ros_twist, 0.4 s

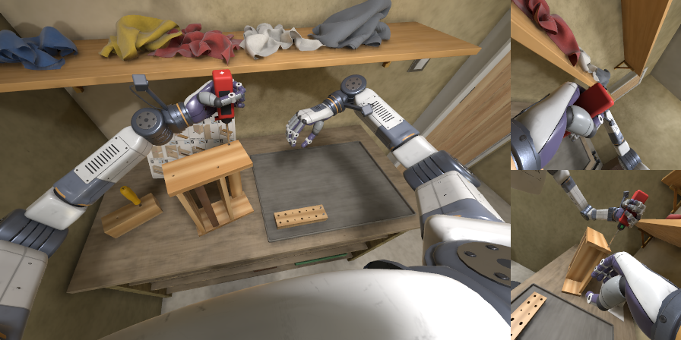R 518 -266 312, -20 39 -90, 2 92 39, 30, tips 15 24 124, 21 69 125, 4 69 126, -12 70 122, -28 72 109. L 526 -86 504, -40 -91 9, -91 39 -11, 0, tips 20 -41 118, 21 -54 120, 6 -43 118, -11 -41 111, -27 -60 110. Base. Head -14 52. Camera 119 -18 736, 60 -15 -79, -24 -97 0

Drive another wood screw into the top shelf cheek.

right_twist: {linear: {x: 0.000, y: 0.000, z: 0.000}, angular: {x: 0.00, y: 0.00, z: 0.00}}
right_gripper: {position: 0.031}
right_thumb: {thumb_x: 0.000, thumb_y: 0.000, thumb_z: 0.000}
right_index: {index_x: 0.000, index_y: 0.000, index_z: 0.000}
right_middle: {middle_x: 0.000, middle_y: 0.000, middle_z: 0.000}
right_ring: {ring_x: 0.000, ring_y: 0.000, ring_z: 0.000}
right_little: {little_x: 0.000, little_y: 0.000, little_z: 0.000}
left_twist: {linear: {x: 0.000, y: 0.000, z: 0.000}, angular: {x: 0.00, y: 0.00, z: 0.00}}
left_gripper: {position: 0.000}
left_thumb: {thumb_x: 0.000, thumb_y: 0.000, thumb_z: 0.000}
left_index: {index_x: 0.000, index_y: 0.000, index_z: 0.000}
left_middle: {middle_x: 0.000, middle_y: 0.000, middle_z: 0.000}
left_ring: {ring_x: 0.000, ring_y: 0.000, ring_z: 0.000}
left_little: {little_x: 0.000, little_y: 0.000, little_z: 0.000}
cmd_vel: {linear: {x: 0.000, y: 0.000}, angular: {z: 0.000}}
head: {pan: 0.00, tilt: 0.00}
